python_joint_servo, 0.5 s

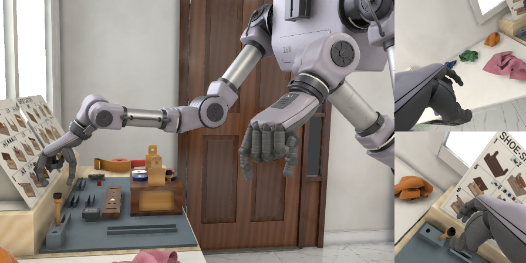R joints 34 -3 61 -14 -60 19, 670 -265 169, 0 0 -100, 97 -26 0, 46, tips 15 17 124, 23 78 125, 5 78 125, -11 40 66, -27 38 59. L joints -8 15 142 11 -96 12, 380 300 294, 0 0 -100, -100 0 0, 38, tips 15 -10 124, 24 -82 125, 5 -44 74, -11 -40 66, -27 -38 59. Torso joints 584. Base. Camera 770 857 438, -41 -90 -12, -91 41 2
right.servo_j([0.585, -0.061, 1.067, -0.252, -1.039, 0.337])
right.gripper.move(0.046)
right.move_thumb(0.015, 0.017, 0.124)
right.move_index(0.023, 0.078, 0.125)
right.move_middle(0.005, 0.078, 0.125)
right.move_ring(-0.011, 0.040, 0.066)
right.move_little(-0.027, 0.038, 0.059)
left.servo_j([-0.140, 0.267, 2.487, 0.189, -1.677, 0.210])
left.gripper.move(0.038)
left.move_thumb(0.015, -0.010, 0.124)
left.move_index(0.024, -0.082, 0.125)
left.move_middle(0.005, -0.044, 0.074)
left.move_ring(-0.011, -0.040, 0.066)
left.move_little(-0.027, -0.038, 0.059)
torso.move(0.584)
base.move(0.000, 0.000, 0.000)

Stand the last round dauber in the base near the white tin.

right.servo_j([0.587, -0.059, 0.999, -0.260, -0.975, 0.356])
right.gripper.move(0.033)
right.move_thumb(0.015, 0.024, 0.124)
right.move_index(0.023, 0.071, 0.125)
right.move_middle(0.005, 0.071, 0.125)
left.move_thumb(0.014, -0.010, 0.124)
left.move_ring(-0.012, -0.040, 0.065)
